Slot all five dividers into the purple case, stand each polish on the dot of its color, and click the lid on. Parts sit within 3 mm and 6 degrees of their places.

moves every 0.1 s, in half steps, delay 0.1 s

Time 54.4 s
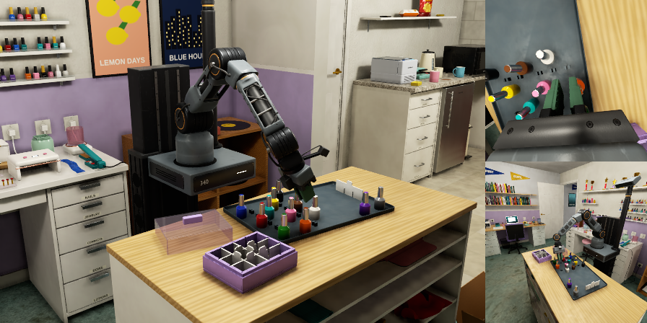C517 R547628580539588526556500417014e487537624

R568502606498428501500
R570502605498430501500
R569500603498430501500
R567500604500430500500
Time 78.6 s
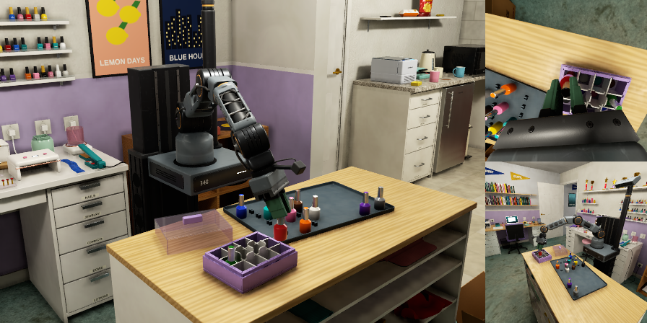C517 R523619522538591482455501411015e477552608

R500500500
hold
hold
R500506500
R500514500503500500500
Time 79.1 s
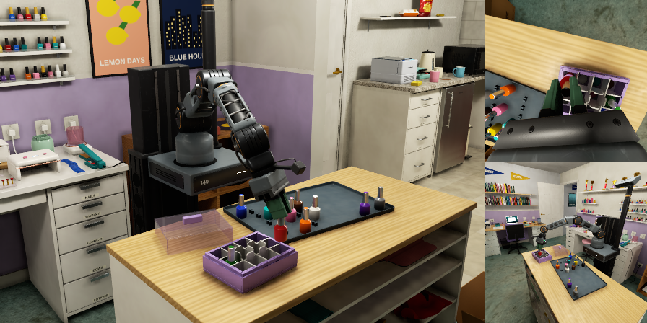C517 R523619521538591481454501411015e477552608

R501526502
R500536500500500500500
R498542501
R498542501
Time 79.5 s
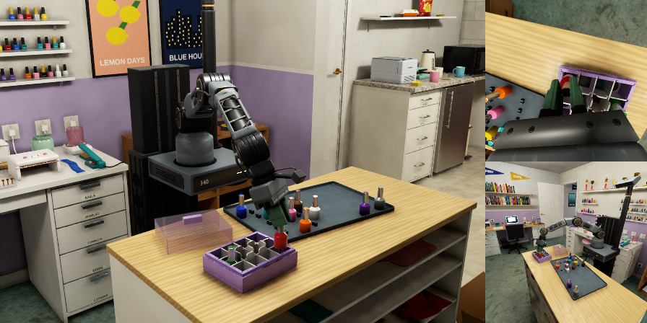C517 R523625521538591482454501411015e478554607

R500540500
R500540500
R500530500
R500518500
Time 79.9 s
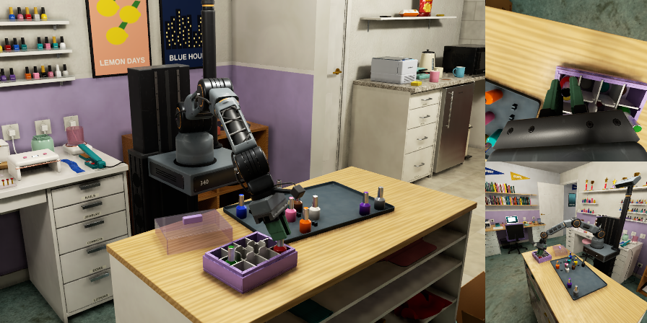C517 R523634521538591482454502411015e478558605

hold
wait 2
R500500500500500500511
hold
hold
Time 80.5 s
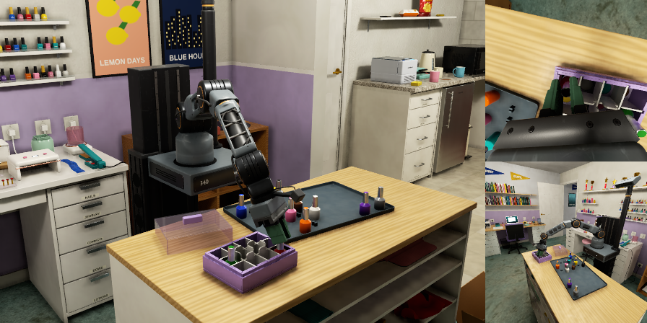C517 R523635521538591482454501411015e478559605

hold
hold
hold
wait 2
R500488500
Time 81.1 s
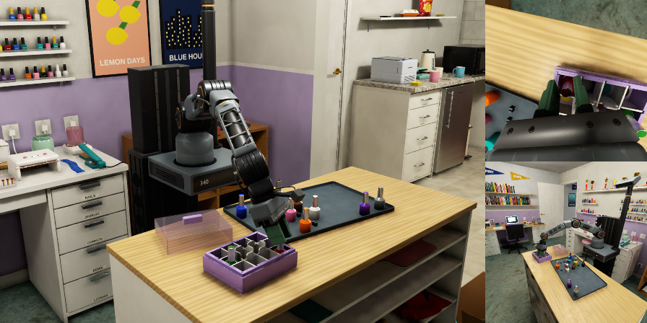C517 R523635521538591482454501411026e478559605

R500476500
R501462502
R502458503500498500503
R509468516500494500500
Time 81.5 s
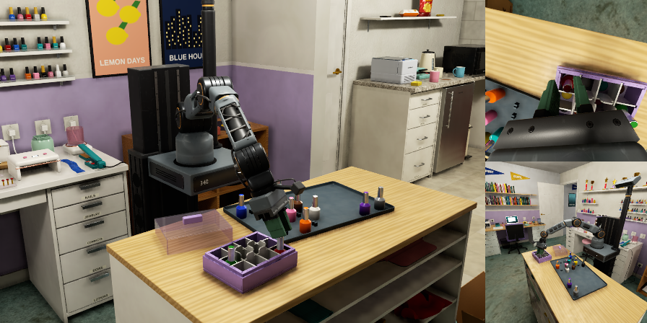C517 R523629522538591482455501411026e478557606

R515488534500490500500
R528498561500480500500
R540502587500472500503
R547502604500468500500
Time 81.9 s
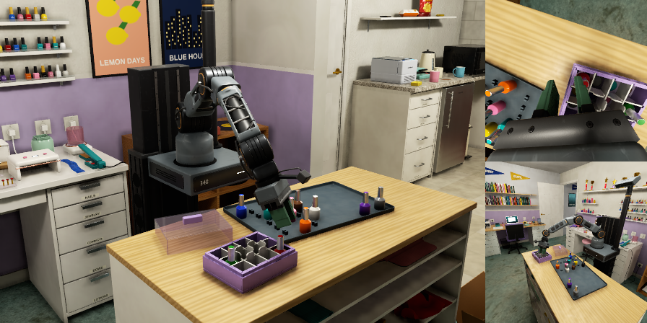C517 R527627531540591486465501406029e479550610

R549502610500466500500
R549502613500464500500
R548502612500464500500
R543502598500468500500
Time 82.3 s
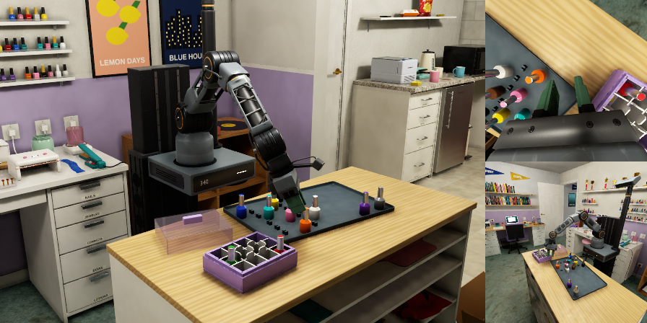C517 R538627555542591496490500401029e482539619

R537502580502474499500
R524502552502484499500
R512500526502492499500
hold
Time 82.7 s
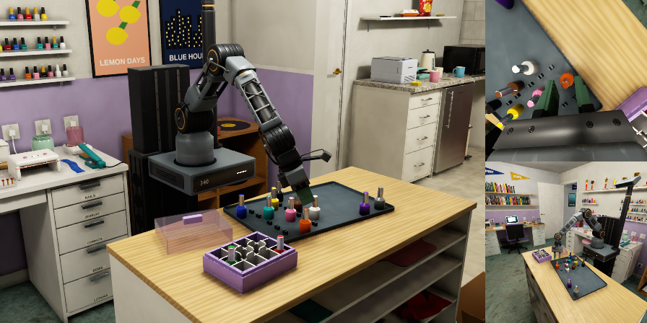C517 R545628570543590503506500400029e485534626

R501500502
R500502500500500500500
hold
hold
R499506498
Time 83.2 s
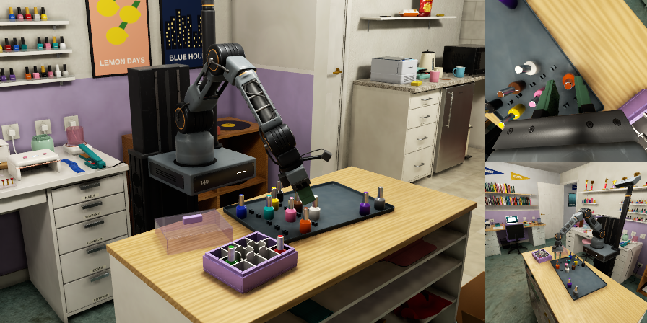C517 R545628571543590503507501400029e486534626

R499516498
R500530500
R500540500
R500536500
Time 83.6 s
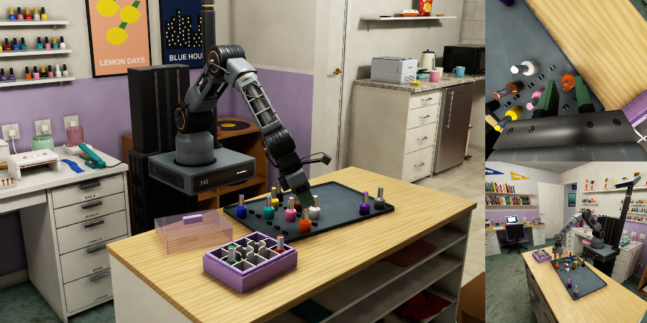C517 R545631571543590503507500400029e486536625

R500522500
R500510500
hold
R500500500
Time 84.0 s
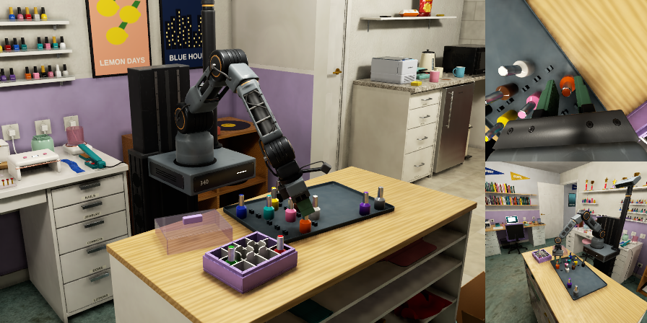C517 R545637571543590504507501400029e488538623

R500500500500500500471
hold
hold
hold
hold
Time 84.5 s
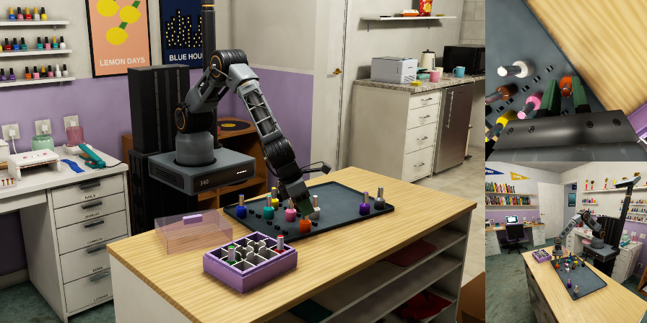C517 R545637571543590503507501400018e488539623

hold
hold
hold
R500486500
R498468501
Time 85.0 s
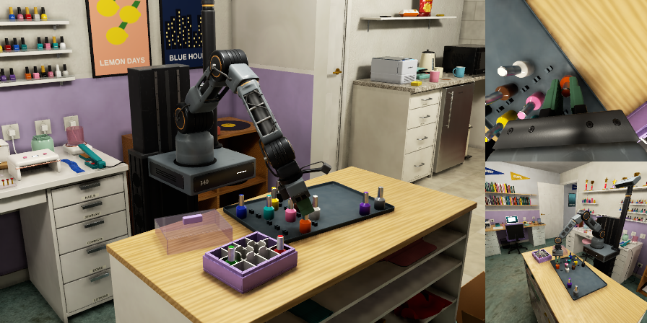C517 R545637571543590504507501400015e488539623

R497440500
R495420496
R483426483500498500500
R465448466500496500500
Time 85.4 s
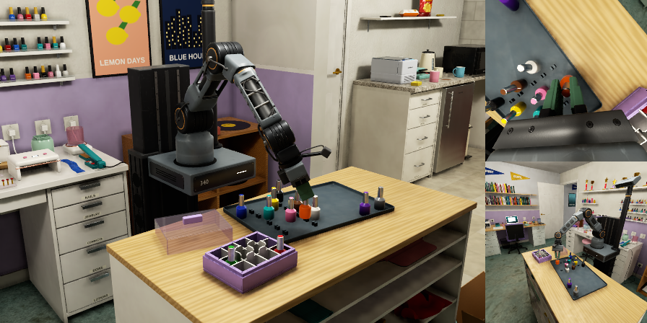C517 R544623570543590503507500400015e485533627

R440474442500494500500
R421492427500492500500
R409502418500490500500
R406502413500490500500
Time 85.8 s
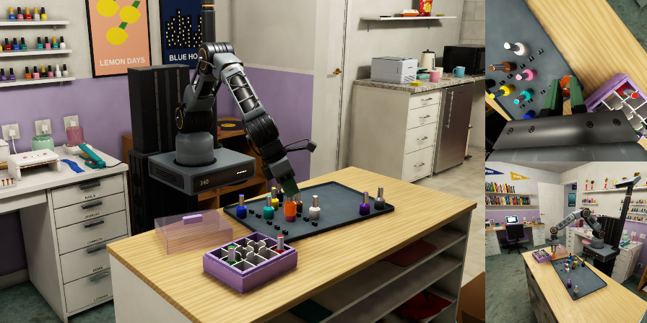C517 R530618557543590506512500401015e479533624

R406502413500490500500
R409502413500490500500
R417502422500492500500
R431502437500494500500
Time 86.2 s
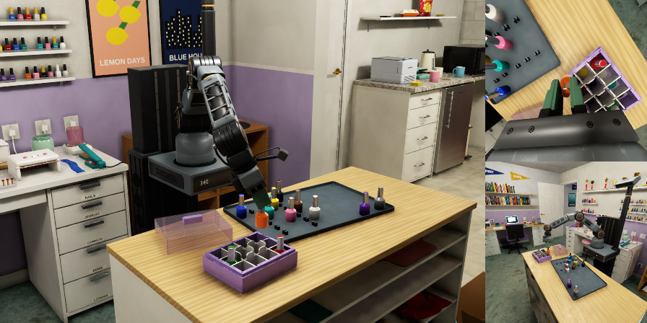C517 R509618538543590509520501402015e471543612

R455500459498496501500
R477500479
R492500493
hold
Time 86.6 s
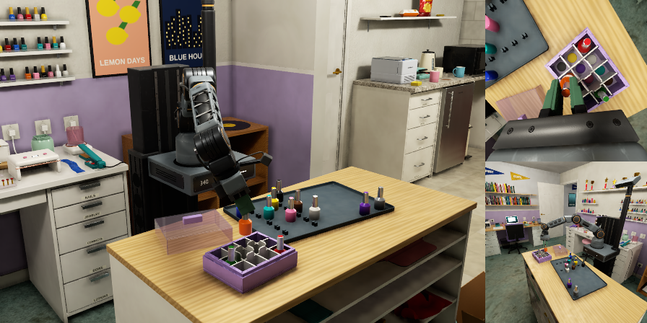C517 R501619531542590510522500402015e466550606

hold
hold
R500504500
R500512500
R500526500
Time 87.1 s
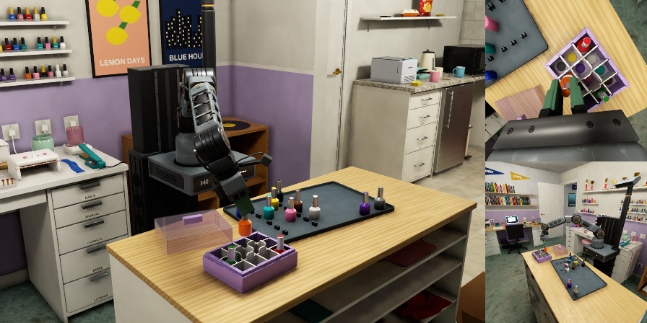C517 R501619531542590510522500402015e466551606

R500536500
R501544502
R500544500
R500542500
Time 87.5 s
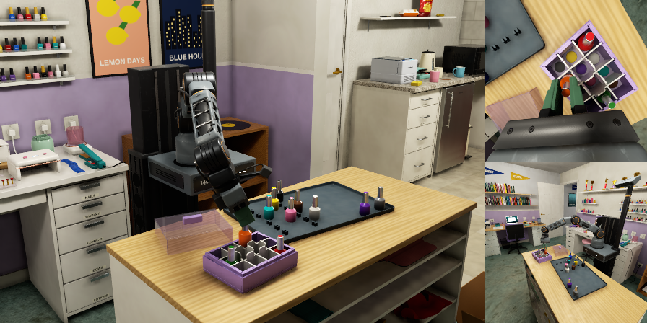C517 R501627531542590510522500402015e466553604

R498540501
R498530501
R500518500
R500506500
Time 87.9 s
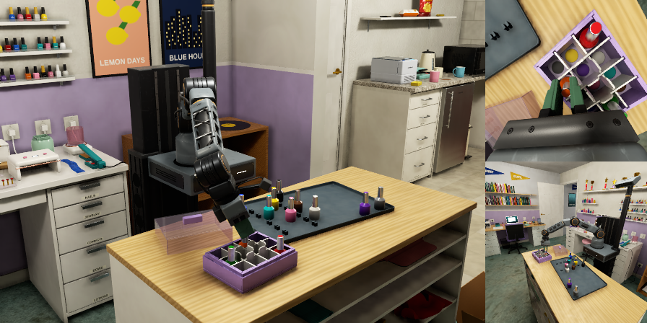C517 R501635531542590510522500402015e467557603

hold
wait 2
R500500500500498500511
hold
hold
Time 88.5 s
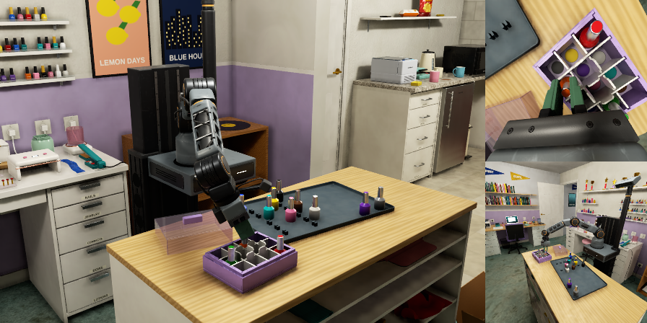C517 R501635531542590510523500403015e467558602

hold
hold
hold
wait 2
R500488500
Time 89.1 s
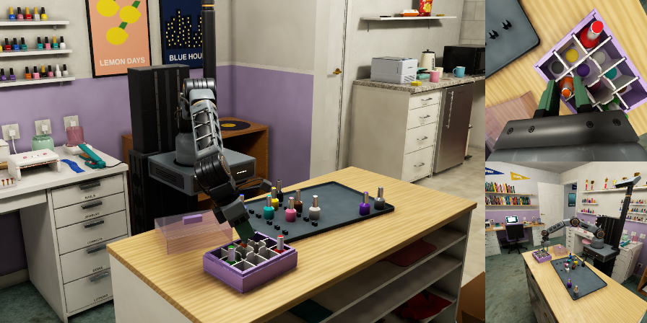C517 R501635531542590510523500403026e467558602

R500476500
R500462500
R502458503500498500503
R506470518500488500500
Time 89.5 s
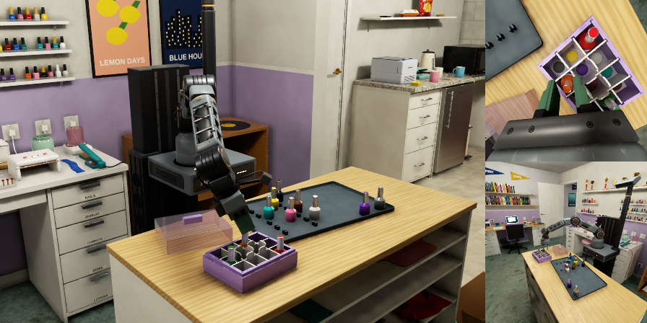C517 R501629531542590510523500403026e467555603

R511488539500474497500
R521498569502454496500
R527500597504434495503
R532500613505424494500
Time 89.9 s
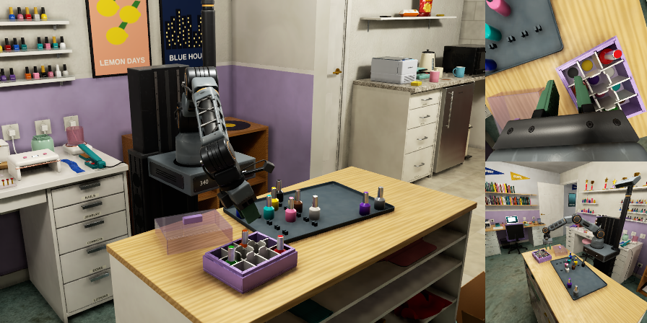C517 R504627542540589521547500412029e468550607

R532500621507418492500
R532500623508416494500
R532500623509416496500
R530500622510416497500
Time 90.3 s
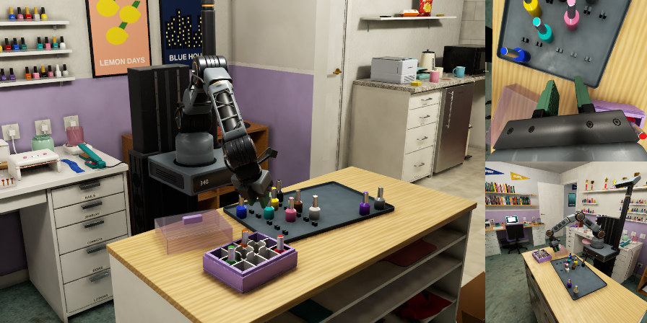C517 R511627568524586545589499454029e474542613

R527500617512418499500
R523500602510426500500
R520500585508438501500
R513500555506460501500
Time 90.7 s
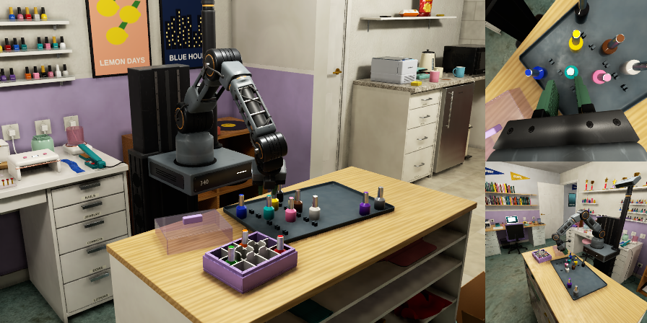C517 R517627591495583556599500510029e483538622

R507500527503480500500
R502498509
hold
hold
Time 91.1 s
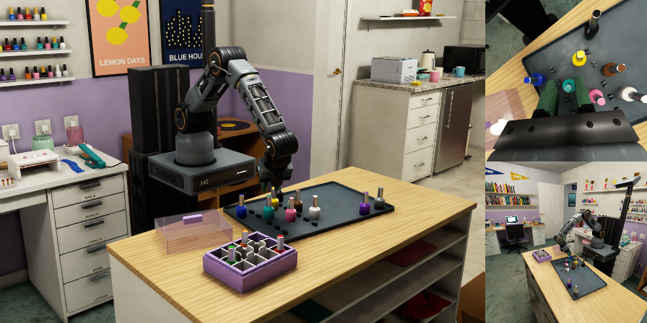C517 R518627597486582556597500524029e487536625

hold
R500508500
R498518501
R498530501
R500540500
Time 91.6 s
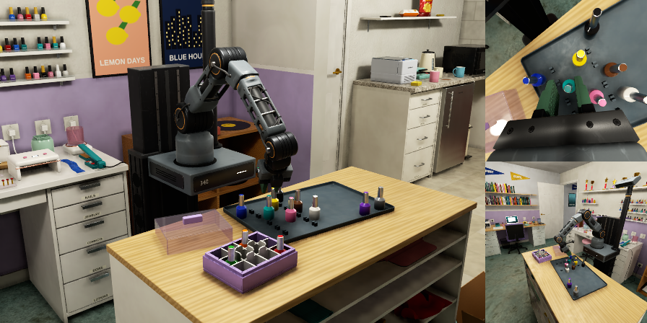C517 R518629597487581556597500524029e487537624

R500534500
R500522500
hold
R500502500
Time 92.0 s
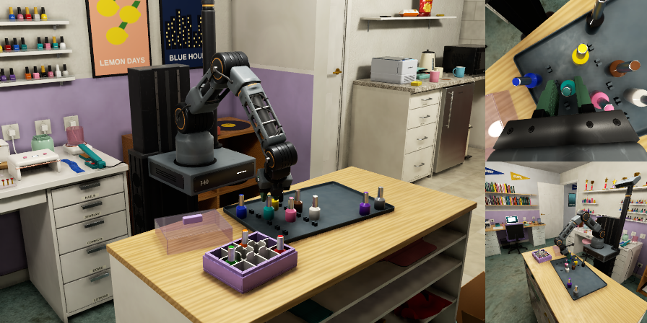C517 R518636597487581556597500524029e489540622

R500500500500500500471
hold
hold
hold
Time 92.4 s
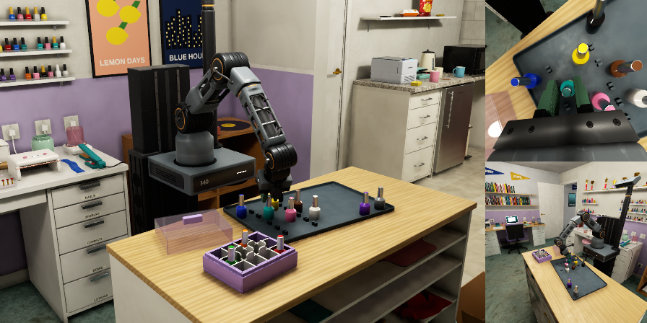C517 R518636597487581556597500524022e489541622

hold
hold
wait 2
R500488500
R499472498
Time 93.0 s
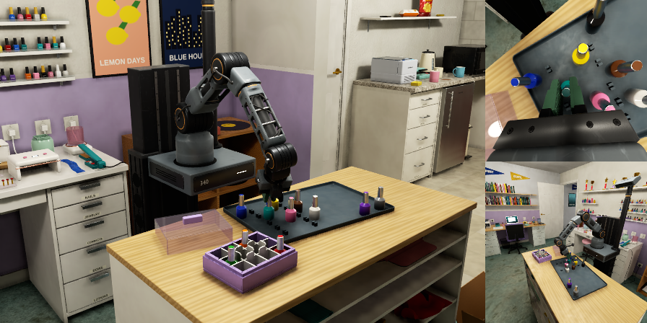C517 R518636597487581556597500524015e489541622

R499444498
R499424496498496501500
R495424484498486501500
R493442468500472500500
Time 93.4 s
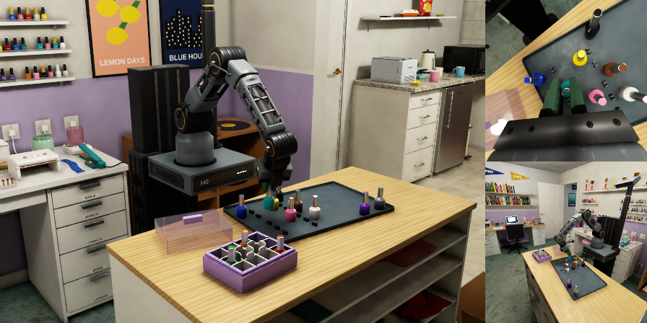C517 R518625597486582556597500525015e486535626

R488466440502450499500
R482486419501432502500
R480494405501422502500
R481496400500416500500
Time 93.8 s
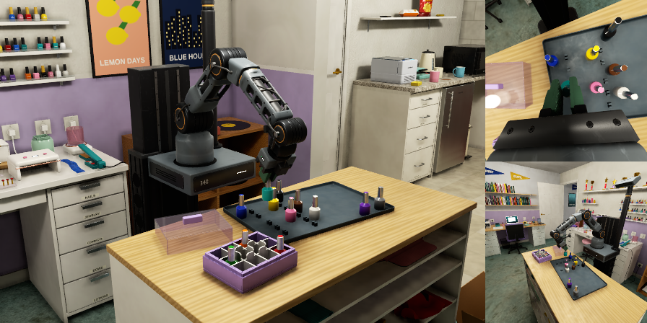C517 R515616585468582548583499556015e488539623

R483496396498412501500
R484494395498412501500
R483494393498412501500
R483494393497414500500
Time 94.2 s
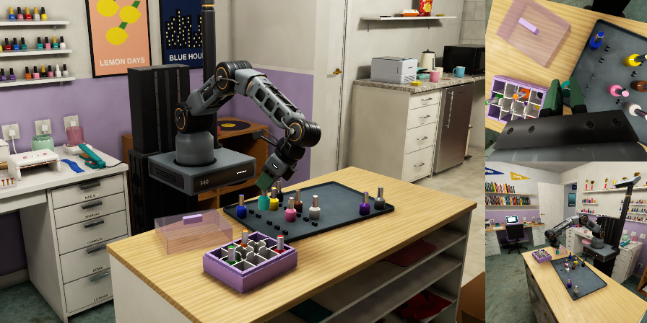C517 R511615563446582520534499594015e492548618

R488494392499412498500
R490494393500412500500
R490494393498412501500
R493494393497414500500
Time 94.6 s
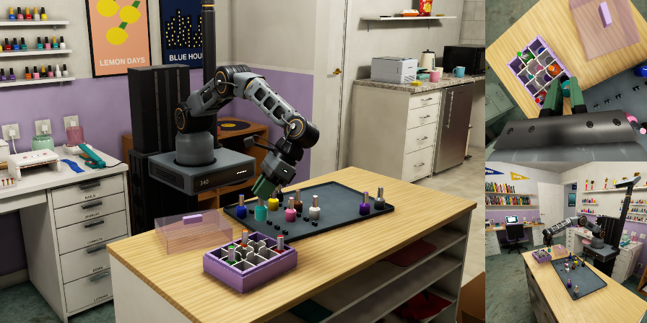C517 R508613540445582484471499596015e491550616

R494494395497414500500
R494500398497414500500
R495514409499422498500
R497528425499436498500
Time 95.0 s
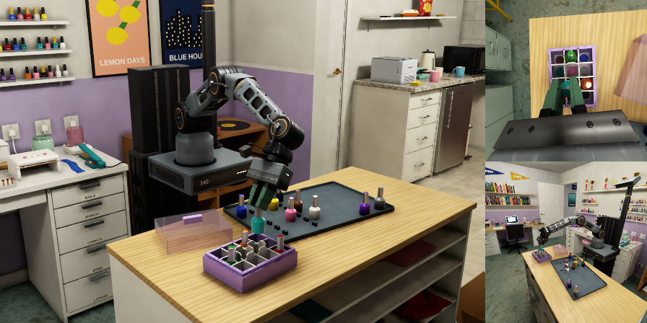C517 R506612517465582454420499560015e486550613

R499528451497458500500
R499520476497478500500
R501510492
R500504497500498500500
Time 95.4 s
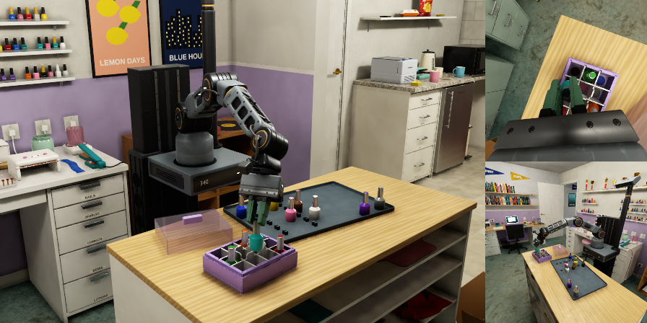C517 R505617506482581445405500531015e482554609

hold
hold
R498510501
R499522498503500500500
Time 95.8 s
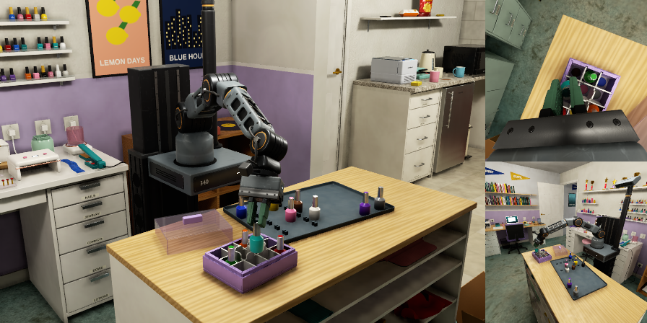C517 R505618506482581445405500530015e482555608

R499536498
R500548500
R501554502
R501552502
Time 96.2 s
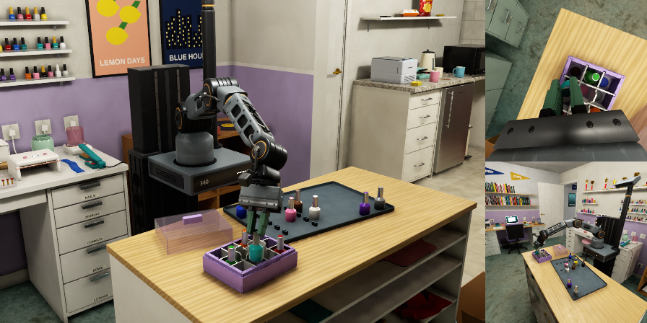C517 R505625506482582446405499530015e483558607

R500540500
R498526501
R500512500
hold
